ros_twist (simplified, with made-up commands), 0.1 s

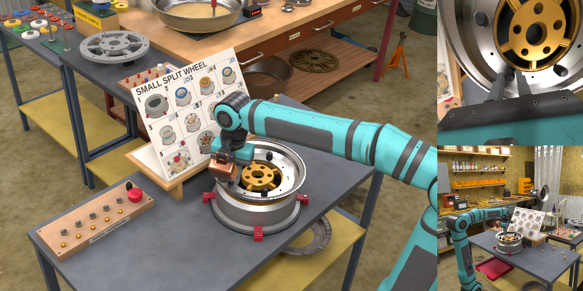R 498 220 106, 1 0 -100, -74 -67 0, 25. Base. Camera -378 736 986, 70 -38 -60, -46 -89 2

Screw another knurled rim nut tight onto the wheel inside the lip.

twist: {linear: {x: 0.000, y: 0.000, z: 0.000}, angular: {x: 0.00, y: 0.00, z: 2.09}}
gripper: {position: 0.025}
cmd_vel: {linear: {x: 0.000, y: 0.000}, angular: {z: 0.00}}
